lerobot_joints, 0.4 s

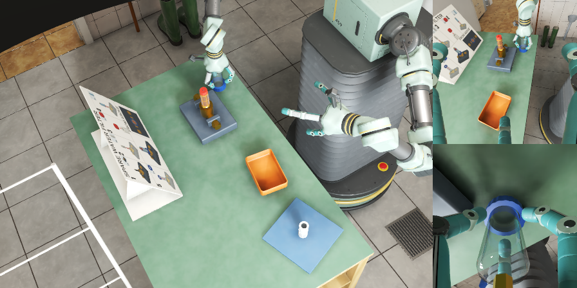R joints 93 43 -112 100 -116 83 13, 500 -239 39, 1 0 -100, -93 -36 -1, 50, tips 0 -34 146, 29 16 146, -28 16 146. L joints 50 58 -7 108 -91 97 -123, 457 252 378, 29 -88 -39, -83 -43 36, 142, tips 0 82 147, 71 -41 147, -71 -41 147. Torso joints 346. Camera 1020 938 1603, -20 -50 -84, -87 49 -9
{"right_j1.pos": 92.8, "right_j2.pos": 42.5, "right_j3.pos": -111.7, "right_j4.pos": 100.2, "right_j5.pos": -116.1, "right_j6.pos": 82.9, "right_j7.pos": 12.6, "right_grip.pos": 35, "right_thumb_x.pos": 0.0, "right_thumb_y.pos": -34.0, "right_thumb_z.pos": 146.0, "right_index_x.pos": 28.6, "right_index_y.pos": 16.1, "right_index_z.pos": 146.0, "right_middle_x.pos": -28.4, "right_middle_y.pos": 16.3, "right_middle_z.pos": 145.8, "left_j1.pos": 49.5, "left_j2.pos": 58.3, "left_j3.pos": -7.4, "left_j4.pos": 108.0, "left_j5.pos": -91.0, "left_j6.pos": 97.2, "left_j7.pos": -123.2, "left_grip.pos": 100, "left_thumb_x.pos": 0.0, "left_thumb_y.pos": 82.0, "left_thumb_z.pos": 146.6, "left_index_x.pos": 71.1, "left_index_y.pos": -41.0, "left_index_z.pos": 146.5, "left_middle_x.pos": -71.1, "left_middle_y.pos": -41.0, "left_middle_z.pos": 146.5, "t1.pos": 345.6}

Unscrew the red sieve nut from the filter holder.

{"right_j1.pos": 93.8, "right_j2.pos": 43.0, "right_j3.pos": -111.2, "right_j4.pos": 100.7, "right_j5.pos": -115.9, "right_j6.pos": 84.3, "right_j7.pos": 15.4, "right_grip.pos": 38, "right_thumb_x.pos": 0.0, "right_thumb_y.pos": -35.3, "right_thumb_z.pos": 146.5, "right_index_x.pos": 30.1, "right_index_y.pos": 17.0, "right_index_z.pos": 147.0, "right_middle_x.pos": -29.7, "right_middle_y.pos": 16.8, "right_middle_z.pos": 146.6, "left_j1.pos": 49.5, "left_j2.pos": 58.3, "left_j3.pos": -7.4, "left_j4.pos": 108.0, "left_j5.pos": -90.9, "left_j6.pos": 97.2, "left_j7.pos": -123.2, "left_grip.pos": 100, "left_thumb_x.pos": 0.0, "left_thumb_y.pos": 82.0, "left_thumb_z.pos": 146.6, "left_index_x.pos": 71.1, "left_index_y.pos": -41.0, "left_index_z.pos": 146.5, "left_middle_x.pos": -71.1, "left_middle_y.pos": -41.0, "left_middle_z.pos": 146.5, "t1.pos": 345.6}
